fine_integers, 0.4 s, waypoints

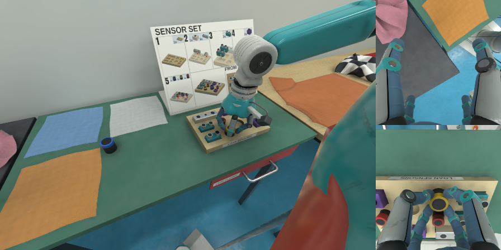R 280 -365 824, 1 -1 -100, 90 43 0, 26, tips 0 -18 123, 20 0 124, 0 21 123, -20 0 124. L 459 234 1051, 0 -1 -100, -21 -98 1, 126, tips 0 73 123, 73 0 123, 0 -73 123, -73 0 123. Base. Head -42 44. Camera 137 -55 1143, 53 -48 -70, -67 -74 0
28003,-36548,82399,16712,26482,-8,2581,0,-1845,12339,1965,0,12371,0,2076,12348,-1953,0,12351,45858,23352,105053,31180,-3278,52,12610,0,7272,12312,7278,0,12309,0,-7278,12309,-7280,0,12308,0,0,0,-7345,7684

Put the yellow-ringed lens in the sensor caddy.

28011,-36551,82419,16710,26482,-7,3704,0,-2503,12280,2558,0,12303,0,2670,12286,-2553,0,12290,45859,23355,105051,31179,-3277,50,12610,0,7273,12312,7278,0,12309,0,-7278,12309,-7280,0,12308,-23,0,0,-7324,7682
